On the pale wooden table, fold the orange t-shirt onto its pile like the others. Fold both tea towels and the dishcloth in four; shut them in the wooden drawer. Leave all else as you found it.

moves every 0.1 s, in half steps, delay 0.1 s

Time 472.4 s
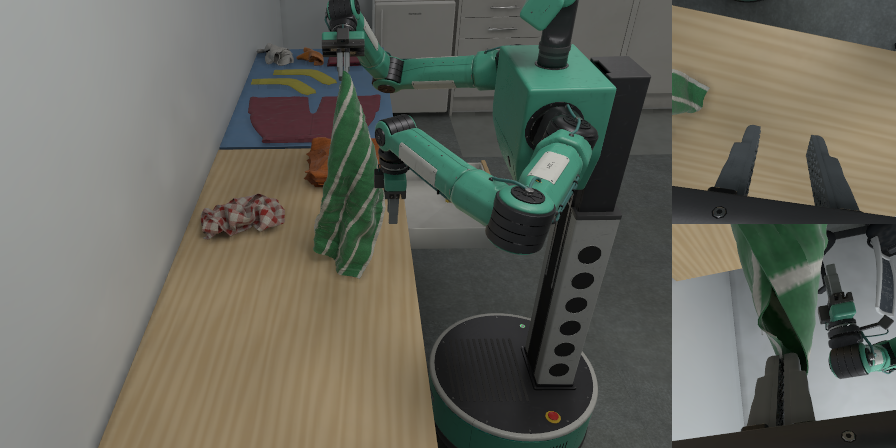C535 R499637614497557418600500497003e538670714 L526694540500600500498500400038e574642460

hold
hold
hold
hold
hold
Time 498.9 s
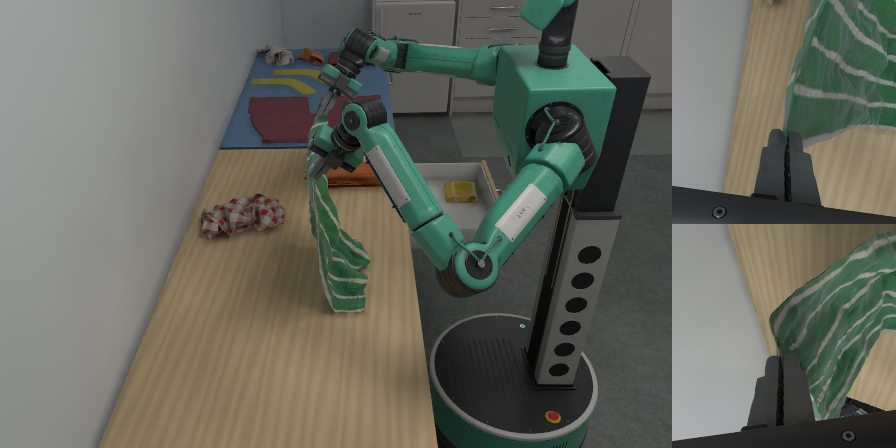C535 R481669627448578467584555498003e543659725 L479669546449580532584554498002e558684478

R451536504499500490500 L453536502500500488500
R453538502499500490500e487508476 L453538502500500488500
R455540502500500488500 L453540502499500490500
R455540502500500488500 L455540502499500490500
R458544501500500488500 L457542503500500488500e475508537
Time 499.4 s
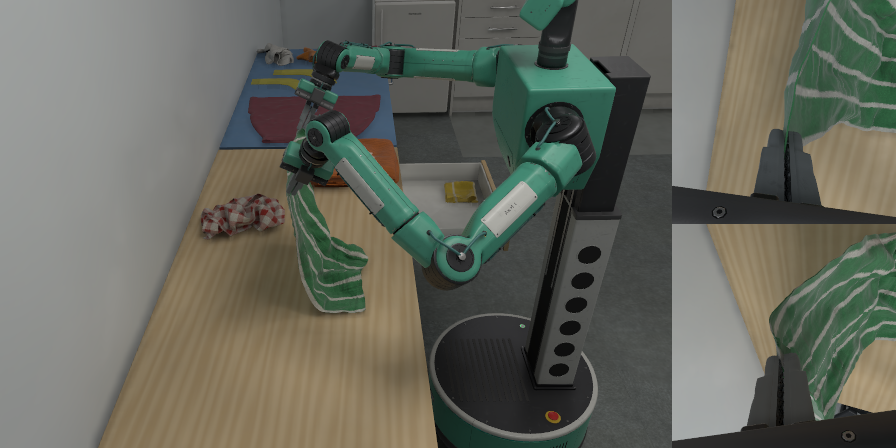C535 R467679627457584466589545498003e540662719 L465680547459585532590544497002e551684485

R457544503500502488500 L458544501500500488500
R459546503500500488500 L460548501500500488500
R462548501500500488500 L464548501500498488500
R466548502499500490500 L465548504499498490500
R466548502499500492500 L466548502499500492500
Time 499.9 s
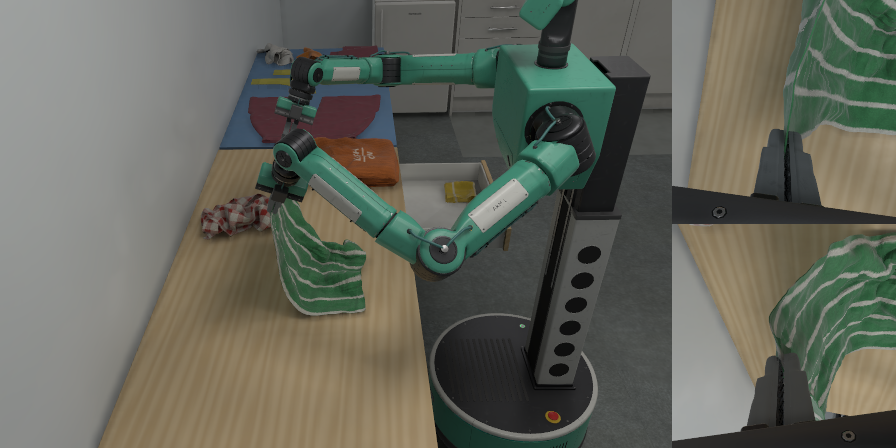C535 R455693627468588466594534498003e536666711 L453693547469590532594533497002e545685493

R466552502501500492500 L466550502499500492500
R468552500501500490500 L467550502499500490500
R470554500499502490500 L469554502499500490500
R473552503499502490500 L474554501499500490500
R482542502 L482542502
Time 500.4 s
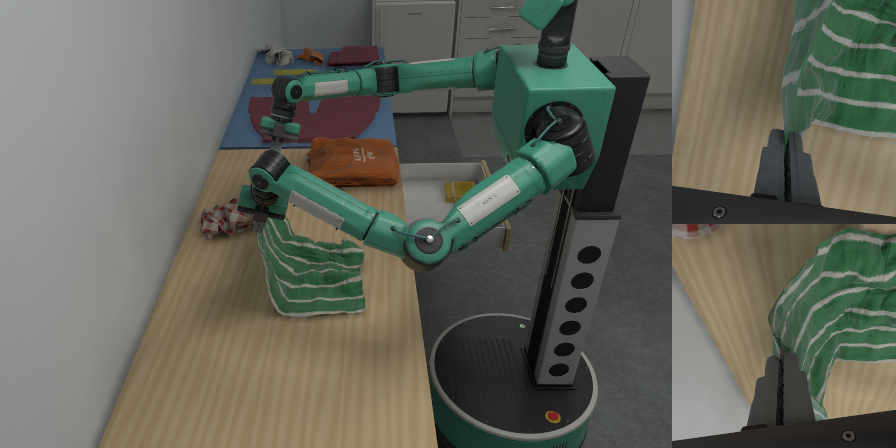C535 R445707627476591466597525498003e533671701 L444707547478592531597524497002e540685502

R490528501501500496500 L490526503501500496500
R498514502 L498512500
hold
hold
hold
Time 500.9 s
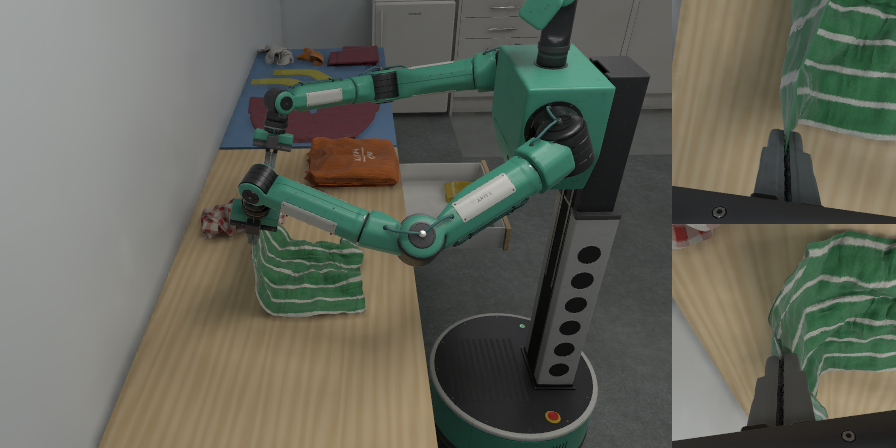C535 R442714627479592466598521497003e532673696 L440715547481593531598521497002e538685505

hold
hold
R502496502 L502496500
hold
hold
hold
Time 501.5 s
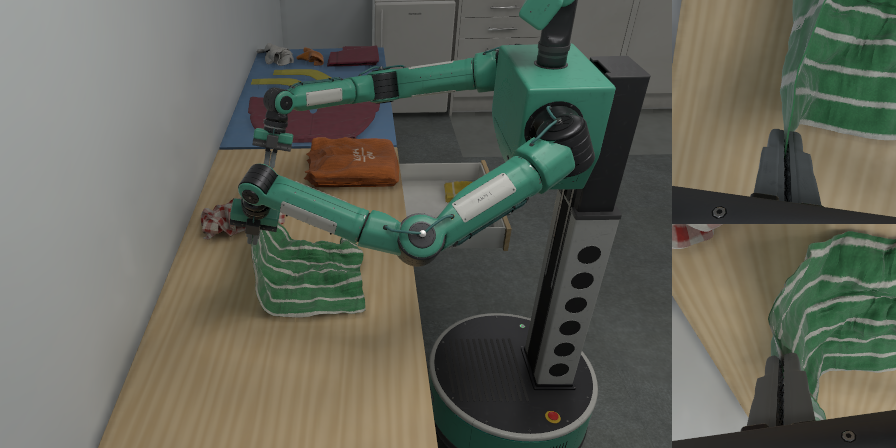C535 R442714628479592466598521497003e532673696 L440714547481593531598521497002e538685505

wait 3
R516500500 L516500500500500502500
R528502502500498502500 L528504502499500504500
R542508501501496504500e512510532 L540508501499498506500e527534475
R550514502503494504500 L550512502501500506500e534538470
R552520503503494504500 L554518501501500508500e539538467
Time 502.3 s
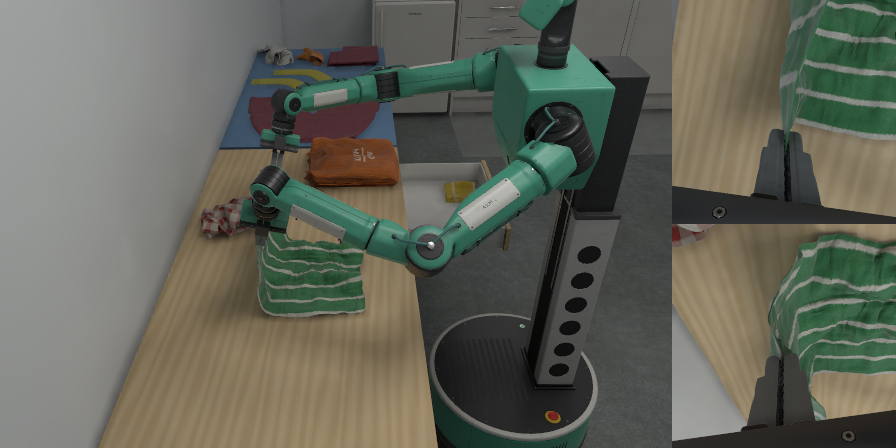C535 R448716627478592467597524499003e534674701 L446716547478592531597524498002e542689501

R550520500501496504500 L552518501501500508500e538534469
R550522500501496504500 L552522501501500506500
R548524500503496504500 L550522502501500506500
R546524500503494504500 L548524502499500508500
R546526500503494504500 L546526500499500510500
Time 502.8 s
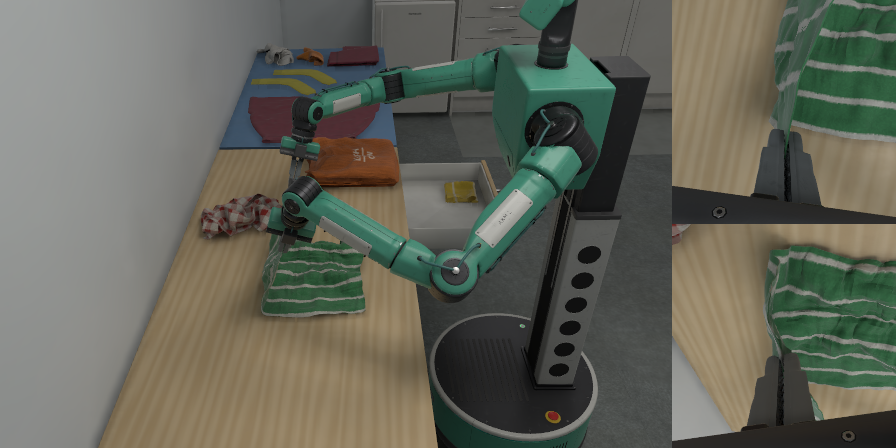C535 R461722627475591468596528504003e539679711 L460722547471590532595531498002e555699491

R544528502504496502500 L546528500499500510500
R544528502504496502500 L546528500499500508500
R544532500501494504500 L544530500501500508500
R542532499501494504500 L544530502501500508500
R540532499504496502500 L544532502499500510500
